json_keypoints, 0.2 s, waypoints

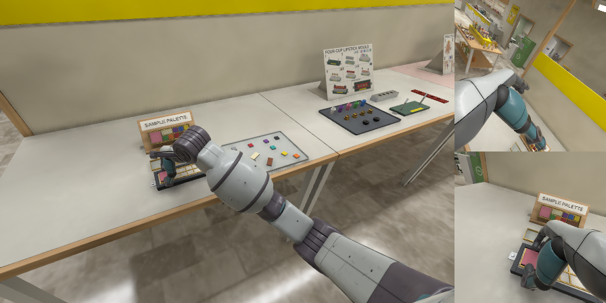R 760 -16 23, 0 33 -94, 100 1 0, 24, tips 25 28 133, 25 88 135, 9 56 79. L 621 100 580, 76 -48 -44, -53 -85 0, 119, tips 21 14 152, 30 -130 154, 6 -130 154. Head -23 40. Camera 210 -33 564, 70 -30 -65, -39 -92 0
{"right": {"points": [760.1, -56.0, 136.3, 737.7, -16.6, 23.0, 781.3, -16.3, 22.9], "thumb": [24.6, 27.8, 133.3], "index": [25.2, 87.7, 135.2], "middle": [8.7, 55.8, 78.7]}, "left": {"points": [529.0, 157.1, 632.7, 583.7, 40.8, 580.6, 657.4, 158.7, 580.2], "thumb": [21.4, 13.5, 151.9], "index": [29.9, -129.6, 153.6], "middle": [5.8, -130.1, 154.5]}, "head": [-0.397, 0.701]}

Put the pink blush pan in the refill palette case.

{"right": {"points": [760.1, -56.0, 133.3, 745.3, -16.5, 20.0, 773.8, -16.3, 20.0], "thumb": [24.5, 33.4, 131.4], "index": [26.0, 81.4, 133.1], "middle": [8.7, 55.8, 78.6]}, "left": {"points": [529.0, 157.1, 632.7, 583.6, 40.8, 580.6, 657.3, 158.6, 580.2], "thumb": [21.3, 13.5, 151.9], "index": [29.9, -129.5, 153.6]}}
